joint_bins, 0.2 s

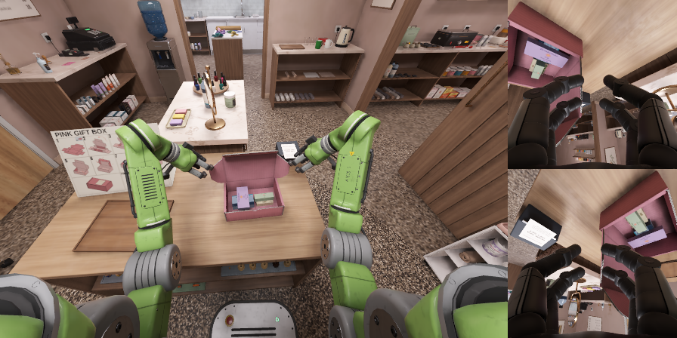R joints 11 1 70 68 147 152 -20, 576 -178 211, 40 39 -83, -79 61 -10, 25, tips 18 -22 146, 18 19 145, -18 22 146, -18 -19 146. L joints 11 -12 85 64 151 142 -9, 557 178 212, 44 -35 -83, 72 69 9, 25, tips 18 22 146, 18 -19 145, -18 -23 146, -18 18 145. Torso joints 619. Base. Camera 111 -2 666, 69 -1 -73, -2 -100 0

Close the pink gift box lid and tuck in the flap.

132 164 106 100 142 111 110 63 128 128 128 128 129 128 128 128 128 128 128 128 134 167 107 100 135 120 103 61 128 129 128 128 127 129 128 128 128 128 129 128 124 128 128 128
